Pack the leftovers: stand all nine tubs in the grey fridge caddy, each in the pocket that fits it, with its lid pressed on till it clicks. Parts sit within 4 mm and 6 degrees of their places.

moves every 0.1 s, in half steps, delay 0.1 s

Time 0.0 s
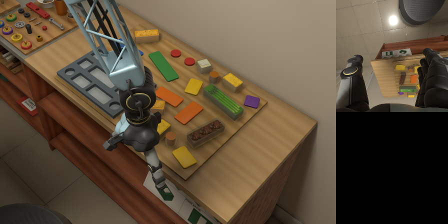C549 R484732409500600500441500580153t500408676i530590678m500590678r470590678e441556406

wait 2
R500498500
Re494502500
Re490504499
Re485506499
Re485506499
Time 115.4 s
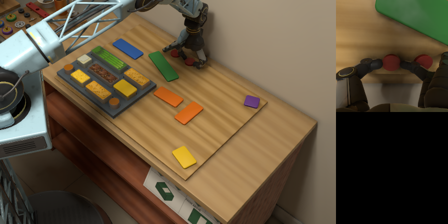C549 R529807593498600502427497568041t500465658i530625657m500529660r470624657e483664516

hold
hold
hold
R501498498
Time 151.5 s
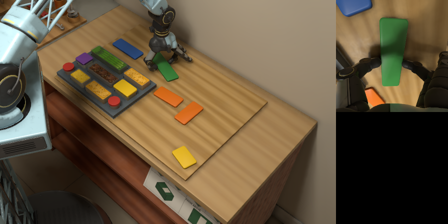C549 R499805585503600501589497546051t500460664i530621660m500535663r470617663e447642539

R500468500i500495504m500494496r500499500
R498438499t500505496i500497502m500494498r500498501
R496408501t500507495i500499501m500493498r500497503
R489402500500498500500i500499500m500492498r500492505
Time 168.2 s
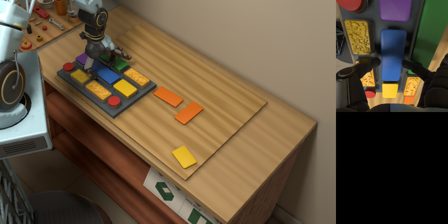C549 R436792562502600501568498574056t500458667i530629653m500537665r470622659e417612534

R503472499t500497504i500497503m500506508
R513462494i500497502m500503504
R532454488t500501500r500503497
R563462478502498501500
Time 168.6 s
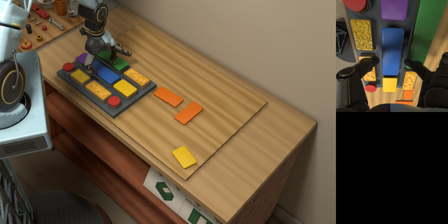C549 R439785561502600501568498574067t500454672i530624657m500544673r470622660e417607529

R590478466t500501499i500501500r500504496
R616494458500498500500t500500499
R626498455500496500500e583506463
R629500452
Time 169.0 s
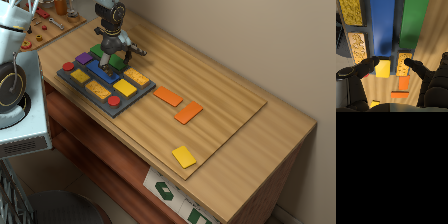C549 R457783555502600501567497575066t500455671i530626656m500544673r470622660e427605523

R629500452500496500500
R629500452500496500500
R627498454501496498500
R617502457
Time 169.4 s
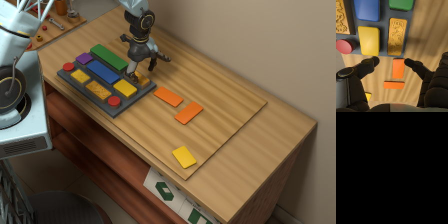C549 R486782545502600502564498577066t500454671i530625657m500544673r470622660e449608511

R601508461501498498500
R578526472
R558542480501498498500
R532560488
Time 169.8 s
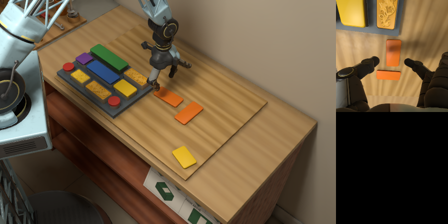C549 R503787538502600502563497578066t500454671i530625657m500544673r470622660e461614506

R517562493
R504542499
hold
R498500499
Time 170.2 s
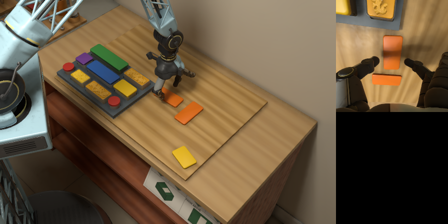C549 R505796538502600502563497578066t500454671i530625657m500544673r470622660e466621508

hold
hold
hold
hold
R499514502
